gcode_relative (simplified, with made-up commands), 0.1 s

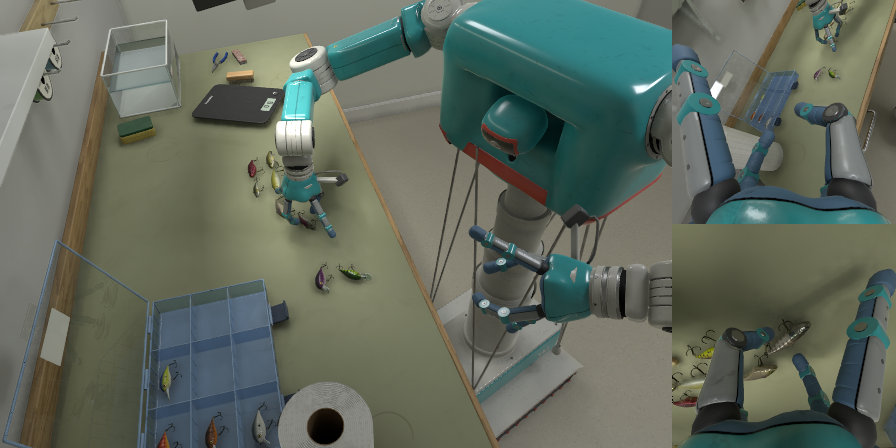R 470 -235 27, 1 -4 -100, 99 14 0, 33, tips 0 -23 123, 95 0 110, 0 23 123, -95 0 110. L 454 254 269, 44 -81 -38, -87 -50 6, 36, tips 0 25 123, 95 0 110, 0 -25 123, -95 0 110. Camera 813 495 801, -35 -61 -71, -83 56 -7

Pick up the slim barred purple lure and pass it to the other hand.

T1 G91 G1 X0.8 Y0.3 Z-3.3 A0.0 B0.0 C0.0 S32.9
T2 G91 G1 X0.0 Y0.0 Z0.0 A0.0 B0.0 C0.0 S36.1
